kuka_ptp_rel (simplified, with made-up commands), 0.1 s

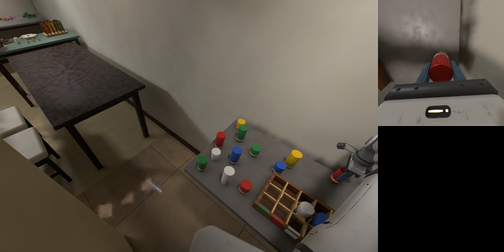R joints 28 60 69 0 52 -100, 658 -320 56, 0 1 -100, 95 -31 0, 48. Torso joints 539. Base. Camera -3 184 773, 64 30 -71, 42 -91 0

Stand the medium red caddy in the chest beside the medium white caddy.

PTP_REL {A1 -0.01, A2 -0.51, A3 0.15, A4 -0.01, A5 0.34, A6 0.01}
GRIP(39.7)
